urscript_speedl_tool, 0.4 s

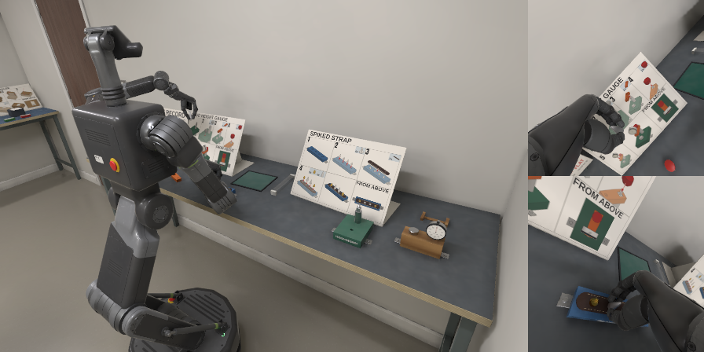R -289 659 1262, 0 100 0, 81 0 58, 9, tips 15 33 124, 24 57 125, 6 58 126, -10 42 56, -22 41 51. L -402 399 1499, 1 100 0, -78 1 -62, 6, tips 14 -34 124, 24 -54 125, 6 -57 125, -10 -43 56, -22 -42 51. Base. Camera 699, -3 45 89, 100 7 0

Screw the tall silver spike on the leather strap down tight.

speedl(in_tool([0.001, 0.000, -0.026, -0.02, 0.00, -0.42]), a=5) # right
rq_move(196) # right
set_thumb([0.000, -0.014, 0.001]) # right
set_index([0.001, 0.020, 0.001]) # right
set_middle([0.000, 0.022, 0.001]) # right
set_ring([0.001, -0.002, 0.008]) # right
set_little([-0.002, -0.001, 0.004]) # right
speedl(in_tool([0.000, 0.000, 0.000, 0.00, 0.00, 0.00]), a=5) # left
rq_move(255) # left
set_thumb([0.000, 0.000, 0.000]) # left
set_index([0.000, 0.000, 0.000]) # left
set_middle([0.000, 0.000, 0.000]) # left
set_ring([0.000, 0.000, 0.000]) # left
set_little([0.000, 0.000, 0.000]) # left
set_base([0.000, 0.000, 0.000])
